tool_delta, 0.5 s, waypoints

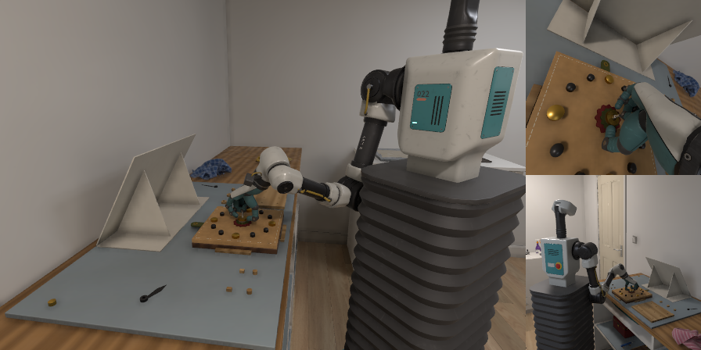R -63 386 821, 1 100 0, -85 1 52, 20, tips 16 22 106, 17 71 107, 7 44 74, -10 40 65, -21 39 60. Base. Camera 434, 0 28 96, 100 0 0

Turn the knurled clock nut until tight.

R501502499499500381499t500500500i500500500m500500500r500500501l500500500 B500500500
